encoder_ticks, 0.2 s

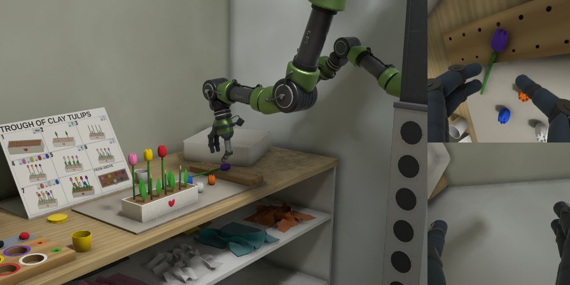R joints 4 -12 130 -1 -75 0, 572 -253 372, 99 -7 -12, 12 0 99, 126, tips 0 -75 146, 12 74 147, -12 74 147. L joints 0 13 80 3 -110 -12, 566 194 108, 37 -17 -91, -91 14 -39, 41, tips 0 30 145, 12 -29 147, -12 -28 146. Torso joints 776. Base. Camera -872 1472 611, 73 -64 -23, -66 -75 0
2088,1908,3528,2042,1199,2051,126,0,-75,146,12,74,147,-12,74,147,2049,2198,2955,2077,793,1916,41,0,30,145,12,-29,147,-12,-28,146,776,0,0,2048

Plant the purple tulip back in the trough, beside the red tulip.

2089,1908,3528,2043,1200,2050,126,0,-75,146,12,74,147,-12,74,147,1980,2258,2864,1989,773,1903,41,0,29,145,12,-29,147,-12,-28,146,776,0,0,2048
